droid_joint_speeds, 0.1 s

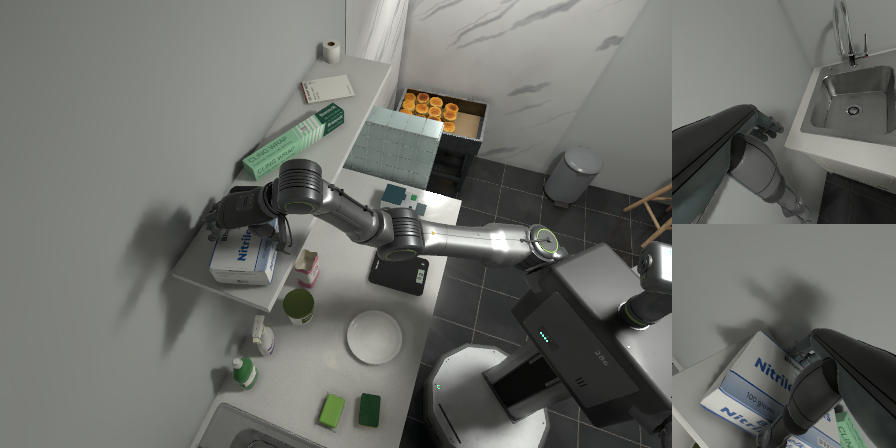R joints 105 37 38 -5 -106 8, 801 -462 716, 3 -19 -98, 87 -48 12, 114, tips 17 -14 145, 25 127 147, 5 122 149, -15 122 145, -33 120 124. L joints 52 23 103 21 -116 19, 729 266 318, 0 0 -100, -100 0 0, 114, tips 18 13 147, 25 -124 148, 5 -124 149, -15 -125 145, -33 -123 122. Torso joints 864. Camera 796 25 1421, -22 -52 -83, -91 41 -1

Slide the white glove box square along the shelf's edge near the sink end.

[0.10, -0.12, -0.22, -0.36, -0.05, 0.35, 0.07, 0.000, 0.000, 0.000, 0.000, 0.000, 0.000, 0.000, 0.000, 0.000, 0.000, -0.014, 0.000, 0.000, 0.000, 0.000, 0.00, 0.00, 0.00, 0.00, 0.00, 0.00, 0.00, 0.000, 0.000, 0.000, 0.000, 0.000, 0.000, 0.000, 0.000, 0.000, 0.000, 0.000, 0.000, 0.000, 0.000, 0.000, 0.000]
